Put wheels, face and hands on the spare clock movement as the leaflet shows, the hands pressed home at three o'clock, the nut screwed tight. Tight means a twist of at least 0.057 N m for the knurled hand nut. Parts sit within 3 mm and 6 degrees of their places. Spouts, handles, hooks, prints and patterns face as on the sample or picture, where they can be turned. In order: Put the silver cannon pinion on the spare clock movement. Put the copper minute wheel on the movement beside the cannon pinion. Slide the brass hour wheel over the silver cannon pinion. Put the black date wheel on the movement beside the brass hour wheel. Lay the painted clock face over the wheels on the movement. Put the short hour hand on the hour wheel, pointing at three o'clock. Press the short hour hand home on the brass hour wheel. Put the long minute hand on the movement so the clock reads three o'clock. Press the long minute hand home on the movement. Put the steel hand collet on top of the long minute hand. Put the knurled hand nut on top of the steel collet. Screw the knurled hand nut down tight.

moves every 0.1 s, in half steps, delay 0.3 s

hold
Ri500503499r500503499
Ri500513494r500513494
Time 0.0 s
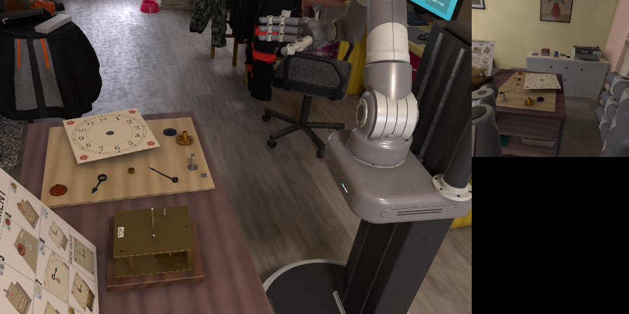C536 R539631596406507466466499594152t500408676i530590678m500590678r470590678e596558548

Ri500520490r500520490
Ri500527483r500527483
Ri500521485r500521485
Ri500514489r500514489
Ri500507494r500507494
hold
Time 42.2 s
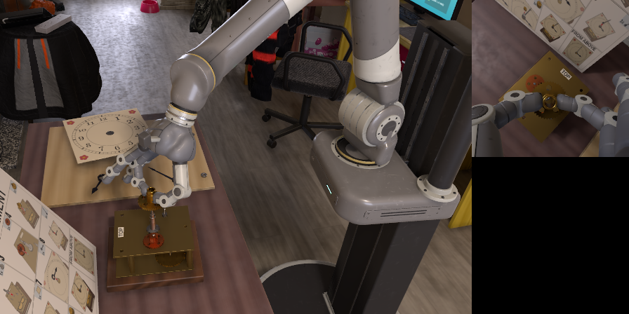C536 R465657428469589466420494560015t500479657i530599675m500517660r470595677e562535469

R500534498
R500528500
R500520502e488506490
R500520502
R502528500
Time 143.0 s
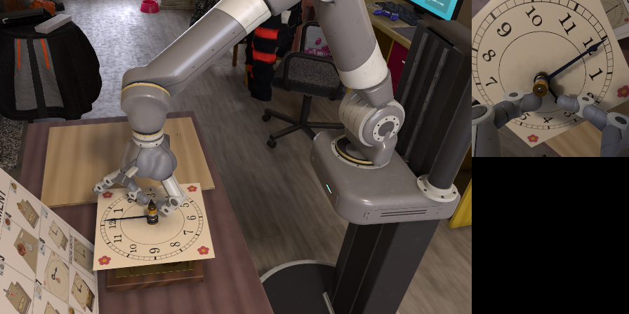C536 R464668434500600500410500544020t500477658i530625657m500520660r470622659e541544463

R486500472
R479500478
R475500487t500502500
R476500493
R498500492t500503499
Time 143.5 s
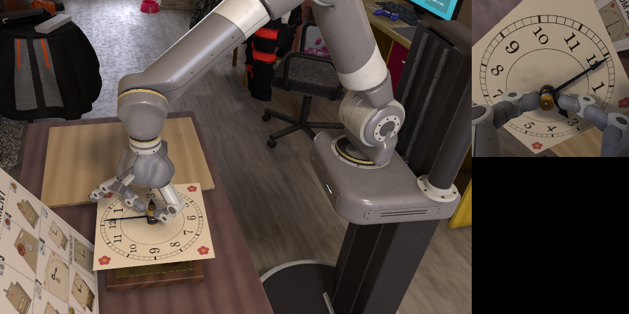C536 R464668427500600500410500544022t500475658i530625657m500521660r470622659e540545460

R522500489
R520498490
Rt500501500
R500500500t500499500
Rt500499500
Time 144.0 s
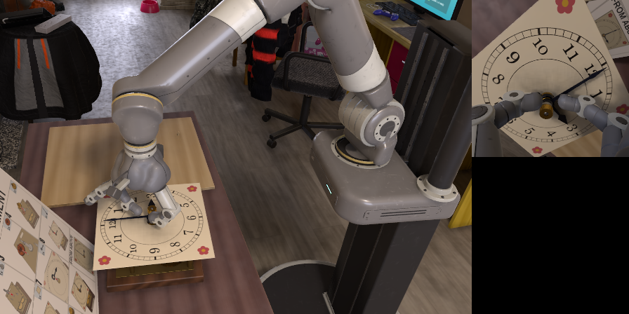C536 R463668424500600500410500544020t500477658i530625657m500521660r470622659e539547459

hold
hold
R515500493
R530500488
R520500500
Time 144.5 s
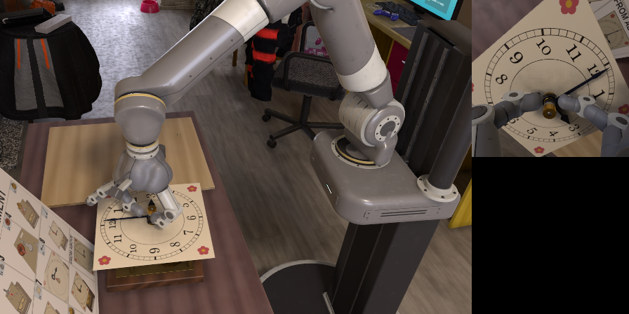C536 R464668424500600500410500544021t500477658i530625657m500521660r470622659e539546459

R501500516
R497502527
R505500532
R515500532500502500500
R519500523m500496499
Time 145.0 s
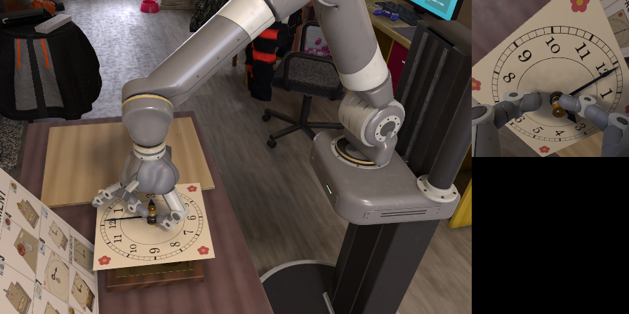C536 R467668423500600500410500544022t500477658i530625657m500522660r470622659e542545459

R523502514m500495498
R520500510m500494498
R499500513
R476500513
R473502499m500499500
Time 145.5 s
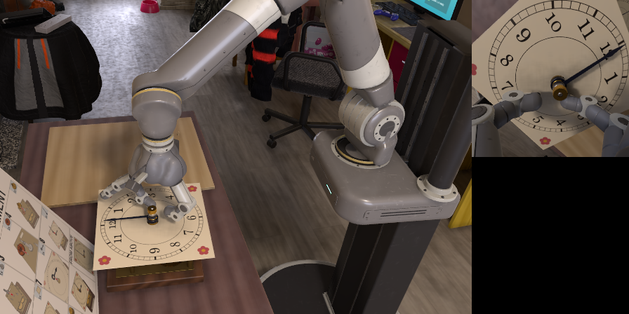C536 R471668430500600500410500545023t500477658i530625657m500523661r470622659e545543462

R482500481m500502500
R492498479m500502501
R494500489
R495500497
hold
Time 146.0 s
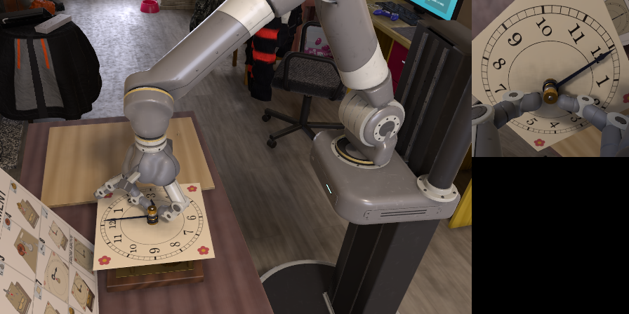C536 R466668428500600500410500544020t500477658i530625657m500520659r470622659e542544461

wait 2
Rt500504500m500496500r500502498
Rt500505500m500495500
Rt500505500m500495500
Rt500501499m500497498
Rt500504497i500495505m500490494r500500499
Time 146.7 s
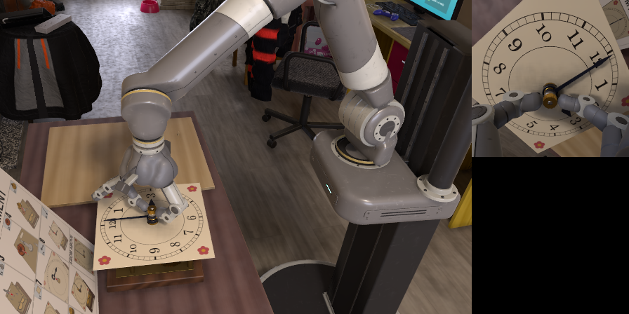C536 R466668428500600500410500545020t500477658i530625657m500520660r470622659e542545460

Rt500509494i500493506m500484490r500496503
R500500500500506500500t500510494i500493506m500482490r500493505
R500498500500540500500t500511495i500492506m500482491r500494504
R500498500500574500500i500492506r500497502
R500498500500588500500i500492506r500499500e506500491
R500498500500592500500t500511494i500492505
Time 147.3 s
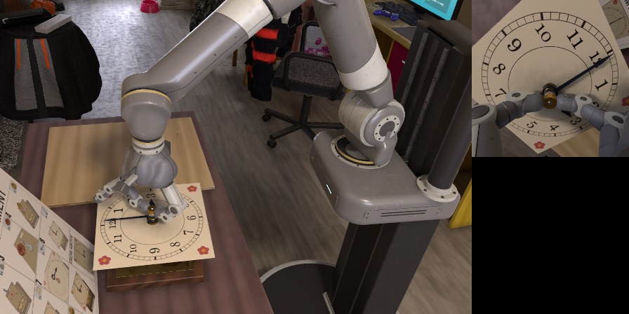C536 R466668428500600500411500546013t500480657i530619662m500516659r470613666e542545460

R500500500500592500500i500492505
R500500500500592502500i500493504r500504497
R500500500500592500500i500493504
R502498500500590500500
R496498501500588500500i500495502
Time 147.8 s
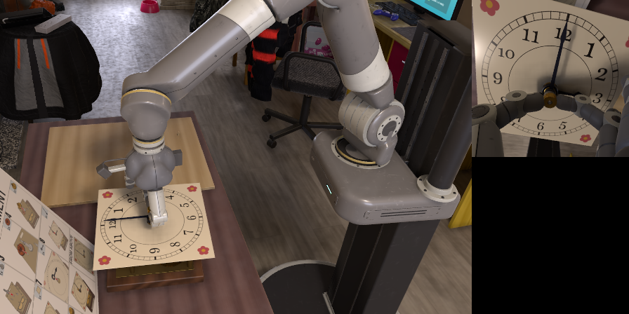C536 R466668428500600500472500596012t500480657i530607670m500516659r470603673e543545457

R496500501500582500500
R498500502500570500500i500497501
R495500505500556502500i500496501
R495500505500540500500
R495500507500526500500
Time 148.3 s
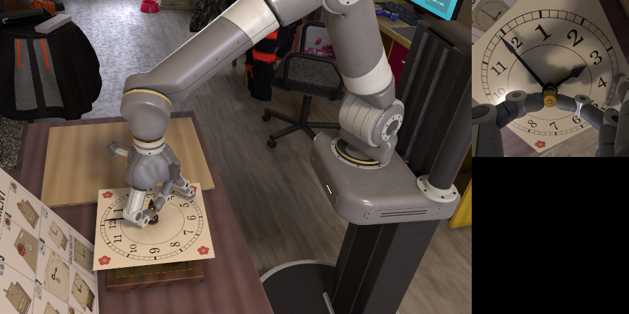C536 R467668427500600500553500585012t500481657i530598675m500516659r470602674e546545451

R494500509500514500500
hold
hold
R496500509500510500500
R496500509500520500500t500508496m500488494r500505497
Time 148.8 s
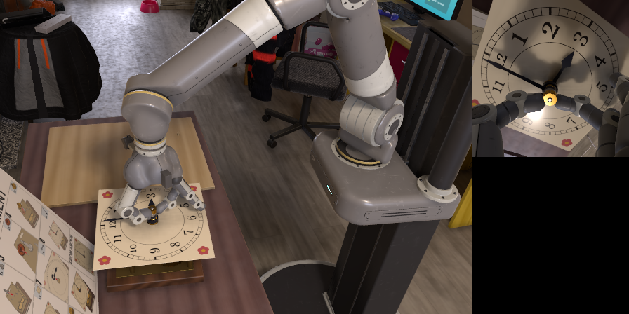C536 R467668426500600500578500562011t500481657i530594676m500515659r470602674e547546449

R494498509500516500500t500503499m500496498r500502499
Rt500499500m500501500r500501500
R496500509t500498500m500501500
Rt500497499m500502499r500499500
Rt500496500m500503500r500498501
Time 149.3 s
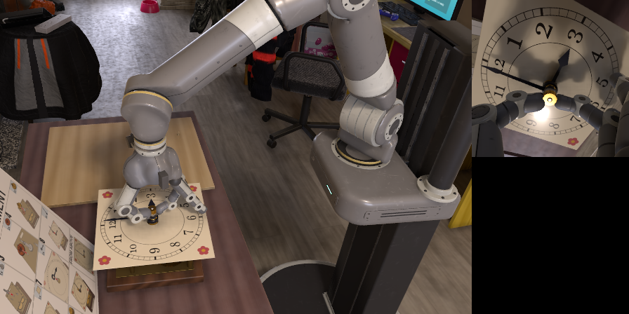C536 R466668427500600501584500554012t500481657i530594676m500515660r470603673e547546448

Rt500488500i500513493m500513499r500511493
Rt500486501i500522488m500514500r500516490
Rt500492501m500509500r500512492
Rt500497500i500513492r500507494
Ri500511492r500505496
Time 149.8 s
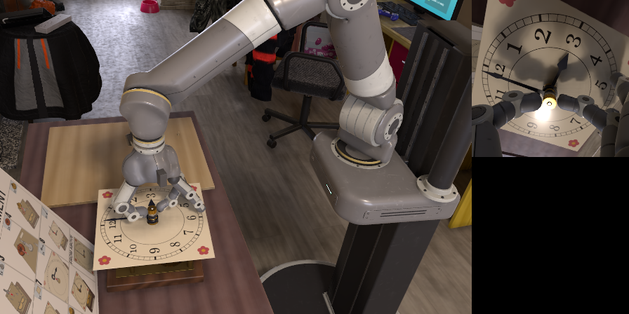C536 R466668428500600500585500553024t500475657i530597675m500522660r470604673e547546448

Rt500501500r500505495
Ri500505495r500506495
Rr500505496
Ri500502498
Ri500505496r500505496
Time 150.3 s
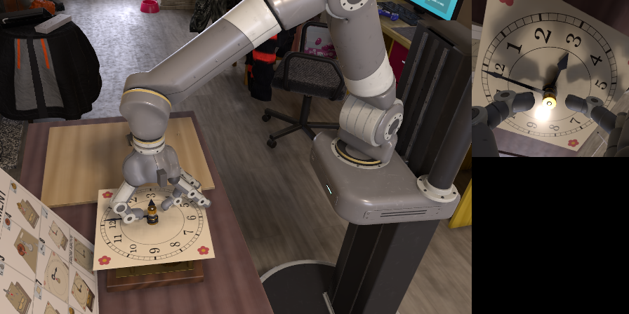C536 R466668428500600500584500554041t500467657i530623659m500531660r470616664e547546448

R500498500r500505495
R500494500i500503497
R500488500r500504496
R502478502r500503497
R504464501r500503497
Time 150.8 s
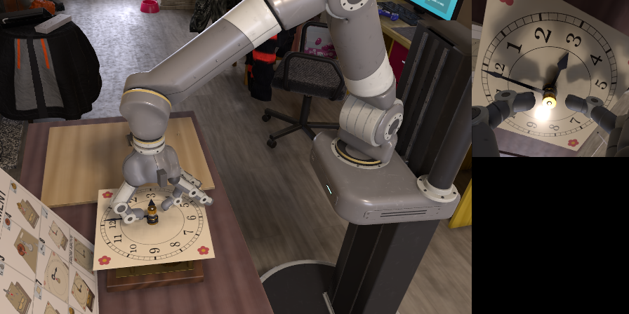C536 R466668428500600500584500554040t500467658i530624657m500531660r470621660e547546448

R509448504
R516434507r500503497
R525428511r500503497
R529428512r500506494
R522446510
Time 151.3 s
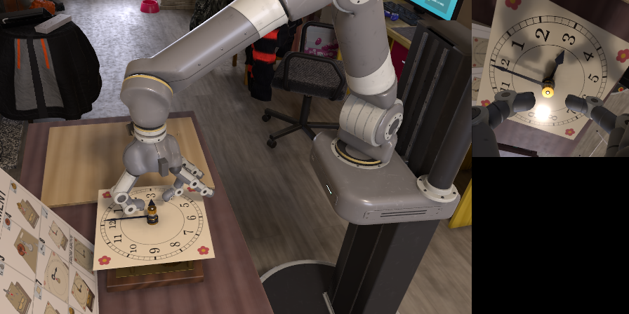C536 R467660428500600500584500554040t500467658i530625657m500531660r470619662e551543451

R513466505
R504486501
R500496500
hold
hold
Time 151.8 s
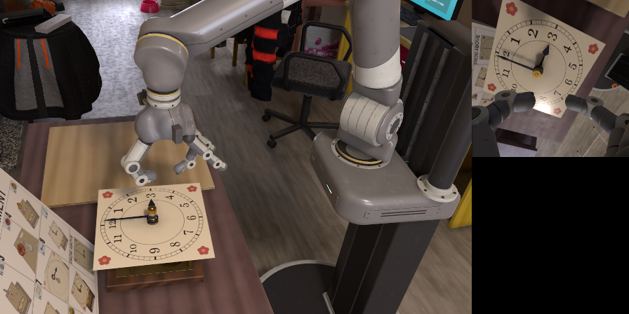C536 R473643431500600500584500554040t500467658i530625657m500531660r470619662e561537458

hold
hold
hold
hold
hold
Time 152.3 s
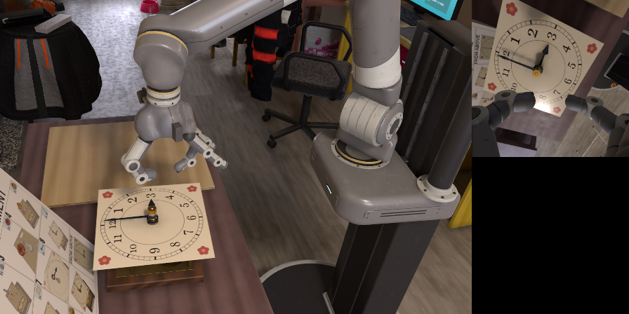C536 R473643431500600500584500554040t500467658i530625657m500531660r470619662e561537458

hold
hold
hold
hold
hold
